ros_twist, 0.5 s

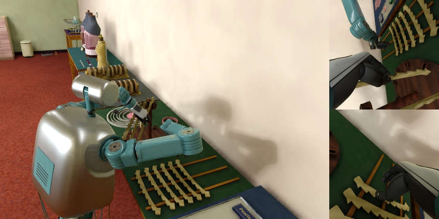R 550 -233 102, -6 1 -100, 89 -45 -6, 32, tips 15 24 124, 21 70 126, 4 70 126. L 483 15 239, 48 21 -85, -29 95 7, 3, tips 16 -36 125, 22 -53 126, 4 -55 125. Base. Camera -361 -962 950, 65 62 -44, 71 -71 4

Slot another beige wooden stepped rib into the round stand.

right_twist: {linear: {x: -0.011, y: -0.033, z: -0.023}, angular: {x: 0.00, y: -0.10, z: 0.19}}
right_gripper: {position: 0.032}
right_thumb: {thumb_x: 0.000, thumb_y: 0.000, thumb_z: 0.000}
right_index: {index_x: 0.000, index_y: 0.000, index_z: 0.000}
right_middle: {middle_x: 0.000, middle_y: 0.000, middle_z: 0.000}
left_twist: {linear: {x: 0.033, y: 0.024, z: 0.007}, angular: {x: -0.31, y: 0.17, z: 0.49}}
left_gripper: {position: 0.000}
left_thumb: {thumb_x: 0.000, thumb_y: 0.000, thumb_z: 0.000}
left_index: {index_x: 0.000, index_y: 0.000, index_z: 0.000}
left_middle: {middle_x: 0.000, middle_y: 0.000, middle_z: 0.000}
cmd_vel: {linear: {x: 0.000, y: 0.000}, angular: {z: 0.000}}
